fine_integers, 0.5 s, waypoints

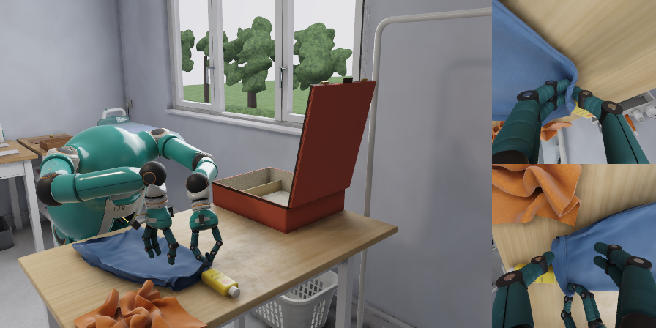R 635 -282 98, 4 2 -100, -99 14 -4, 59, tips 0 -38 145, 12 38 147, -12 38 147. L 677 -133 38, 39 -25 -89, 79 59 18, 0, tips 0 3 144, 12 -13 146, -12 -14 146. Base. Camera 1431 -999 624, -56 79 -25, 82 57 -1
63486,-28216,9751,-20295,23348,-151,5923,0,-3839,14509,1151,3793,14663,-1152,3796,14663,67724,-13295,3766,12464,23513,-619,0,0,267,14427,1152,-1325,14618,-1152,-1366,14556,0,0,0

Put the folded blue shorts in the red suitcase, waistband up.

64454,-28396,8873,-19150,24361,-80,5980,0,-3867,14511,1152,3830,14666,-1151,3832,14666,67738,-13297,3773,12463,23500,-614,0,0,-2162,12782,1151,908,13587,-1151,547,13739,0,11,-3
